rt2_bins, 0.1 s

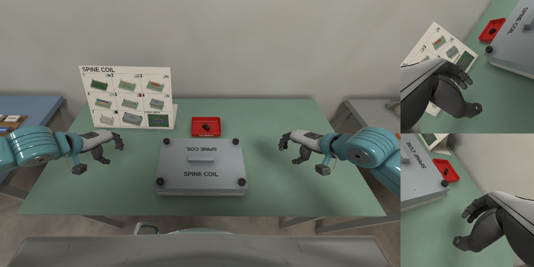R 375 -307 182, 0 0 -100, 94 34 0, 42, tips 15 18 124, 24 76 126, 6 76 125. L 376 302 181, 0 0 -100, -94 35 0, 44, tips 16 -17 124, 24 -76 126, 6 -76 126. Base. Head 0 53. Camera 101 0 668, 60 0 -80, 0 -100 0

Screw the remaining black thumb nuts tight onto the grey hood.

1 128 128 128 128 128 128 144 128 128 128 128 128 128 128 128 128 128 128 128 128 128 128 139 128 128 128 128 128 128 128 128 128 128 128 128 128 128
